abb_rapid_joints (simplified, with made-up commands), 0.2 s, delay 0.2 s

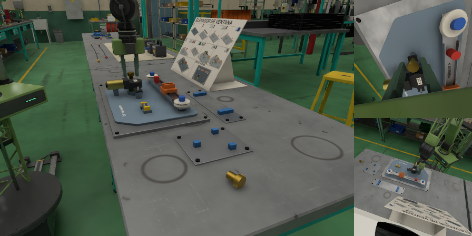R joints -19 28 120 0 33 -114, 672 209 68, 0 0 -100, 74 68 0, 35. Torso joints 561. Base. Camera 1150 -559 301, -32 85 -42, 94 35 -1
MoveAbsJ [-18.9,27.5,119.8,-0.2,32.8,-113.5], v10, fine, tool0;
g_MoveTo 35.5;
Set_torso [560.8];
Set_base [0.0,0.0,0.0];

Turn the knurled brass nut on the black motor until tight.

MoveAbsJ [-18.9,27.4,119.9,-0.1,32.7,-152.1], v10, fine, tool0;
